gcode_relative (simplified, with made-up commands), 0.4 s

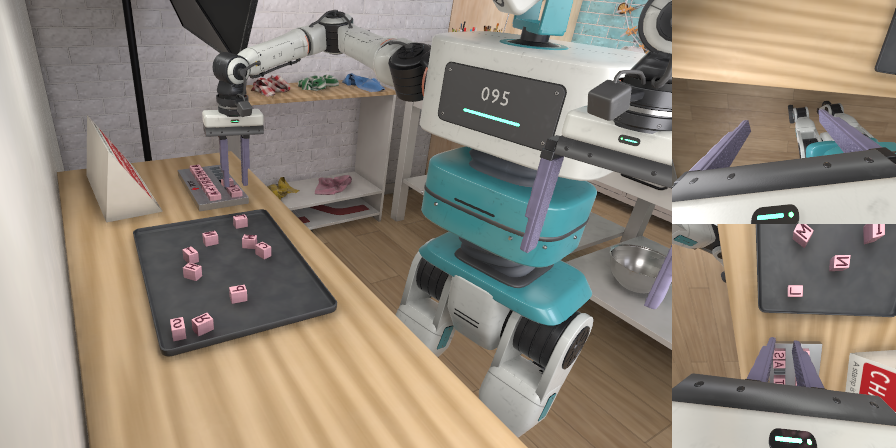R 292 -544 75, 0 0 -100, 93 -36 0, 32. L 290 241 255, 0 0 -100, 4 -100 0, 128. Base. Camera 810 375 530, -60 -64 -48, -75 66 6

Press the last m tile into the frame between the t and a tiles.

T1 G91 G1 X39.8 Y95.7 Z0.2 A0.1 B0.3 C-12.8 S31.9
